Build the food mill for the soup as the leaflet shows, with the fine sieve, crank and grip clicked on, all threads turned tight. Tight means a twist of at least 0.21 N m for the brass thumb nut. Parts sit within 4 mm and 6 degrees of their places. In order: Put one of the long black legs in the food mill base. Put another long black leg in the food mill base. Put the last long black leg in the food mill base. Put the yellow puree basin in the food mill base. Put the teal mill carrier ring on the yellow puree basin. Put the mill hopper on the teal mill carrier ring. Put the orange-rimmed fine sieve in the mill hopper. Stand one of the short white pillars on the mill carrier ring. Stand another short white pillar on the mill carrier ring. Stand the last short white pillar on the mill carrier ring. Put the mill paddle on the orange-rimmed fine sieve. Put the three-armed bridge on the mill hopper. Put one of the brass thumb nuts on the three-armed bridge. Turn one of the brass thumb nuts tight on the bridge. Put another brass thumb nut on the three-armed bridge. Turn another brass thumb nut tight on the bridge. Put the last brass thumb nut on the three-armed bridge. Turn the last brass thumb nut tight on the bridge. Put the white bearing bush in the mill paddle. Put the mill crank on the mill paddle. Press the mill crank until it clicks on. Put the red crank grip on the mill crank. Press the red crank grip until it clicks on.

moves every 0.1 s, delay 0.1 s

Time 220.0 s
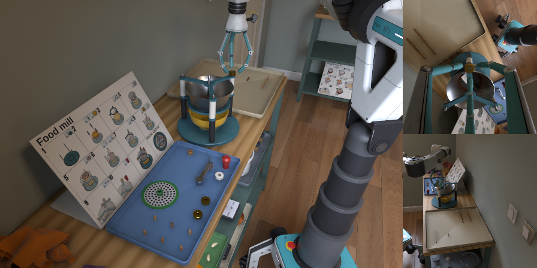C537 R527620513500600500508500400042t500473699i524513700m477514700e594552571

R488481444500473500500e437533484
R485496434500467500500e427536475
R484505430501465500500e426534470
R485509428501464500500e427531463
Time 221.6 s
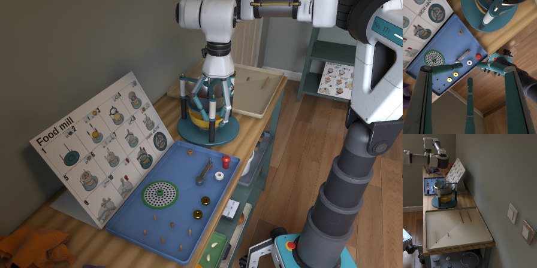C537 R508625432501600501600499493042t500473699i524513700m477514700e521568517

R487534437500468500500
R489543444500472501500
R491551452499476501500
R493556463499481501500
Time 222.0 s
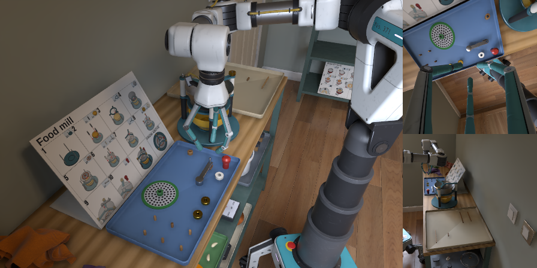C537 R503635412501600501596499528042t500473699i524513700m477514700e515572498

R495559473499486501500
R497554483
R499547490499495501500
R500536495
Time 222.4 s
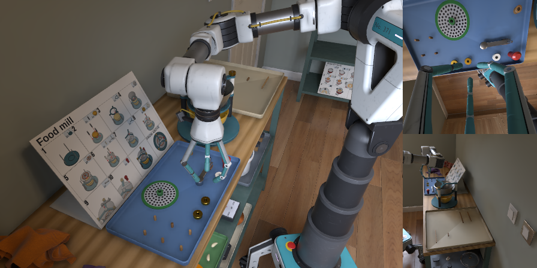C537 R501653402501600501589499545042t500473699i524513700m477514700e515580489

R501526497
hold
hold
R501502499
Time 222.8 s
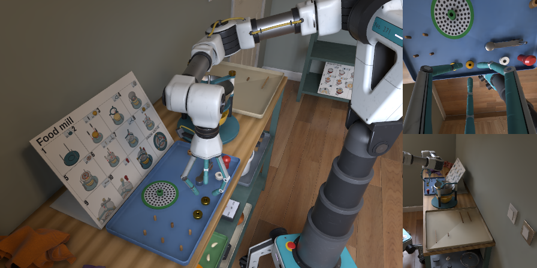C537 R501663401500600500588500547042t500473699i524513700m477514700e516585488

hold
hold
hold
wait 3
R501507499e502498499
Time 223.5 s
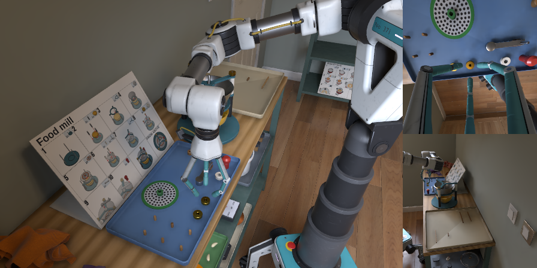C537 R501663401500600500588500547042t500473699i524513700m477514700e516585488

R501515500e504504498
R502524500e505508498
R502527499
R501524499500500500500
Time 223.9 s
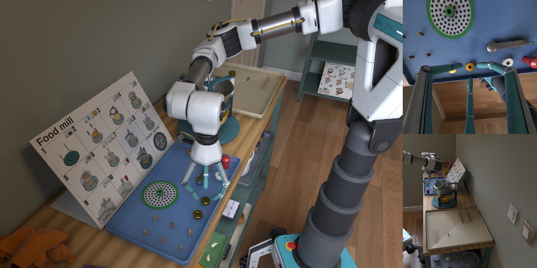C537 R501668401500600500588500547042t500473699i524513700m477514700e517586488

R501518499
R501511499
hold
Rm498500501
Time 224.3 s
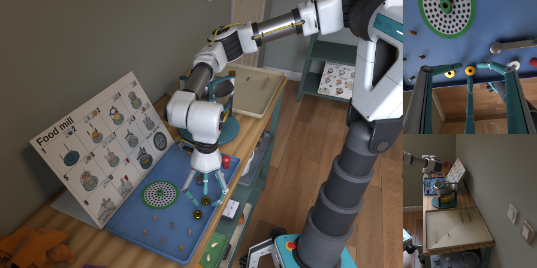C537 R501674401500600500588500547041t500473699i524513700m479513699e518589487

Rt500502501i497499500m501499501
Rt500507501i492496500m503498501
Rt500511500i490495500m504498500
Rt500506500i495497500m504497500
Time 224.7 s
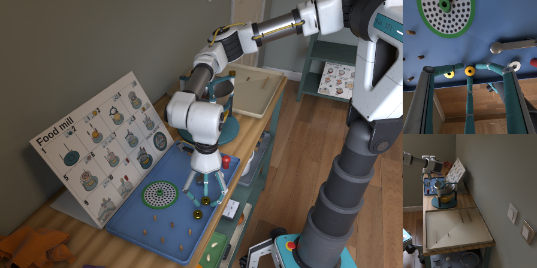C537 R501675401500600500588500547031t500478700i519511700m481511700e518589487

Rt500502499i498499499m502498499
Rt500505498i494496497m507496498
Rt500506498i492495497m507496498
Rt500504499i494496498m506497498
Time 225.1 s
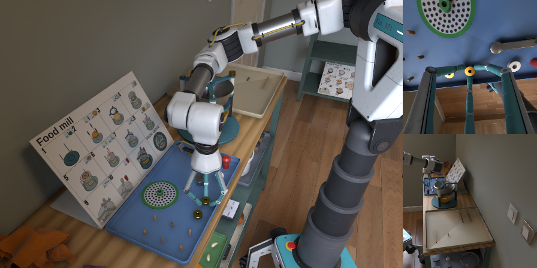C537 R501675401500600500588500547023t500482699i515509699m484509699e518589487

Rt500504499
hold
hold
R501489500t500505499i494496498
R501477501500499500500m506497498
